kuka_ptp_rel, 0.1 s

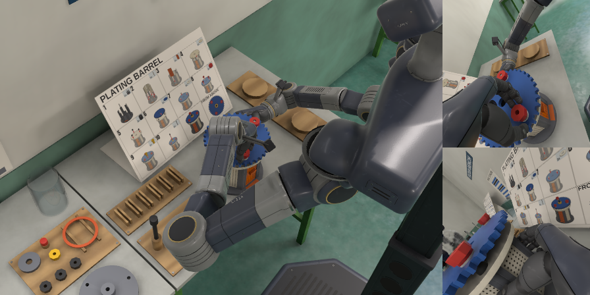R joints 33 23 -45 43 110 -74 -33, 457 -34 85, -39 91 -14, 92 39 0, 86, tips 15 -8 124, 20 93 126, 4 94 126, -13 94 122, -28 91 108. L joints 53 68 -104 111 75 -51 -17, 376 61 181, -1 0 -100, -27 96 1, 35, tips 15 -22 124, 24 -71 125, 6 -72 126, -10 -40 66, -22 -39 59. Torso joints 718. Base. Camera -102 819 1331, 37 -50 -78, -79 -61 2

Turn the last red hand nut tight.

R: PTP_REL {A1 -0.06, A2 0.04, A3 0.02, A4 -0.10, A5 0.05, A6 -0.01, A7 -0.06}
R: GRIP(71.8)
L: PTP_REL {A1 0.67, A2 -3.71, A3 -0.71, A4 3.12, A5 -11.92, A6 -4.09, A7 13.83}
L: GRIP(34.7)
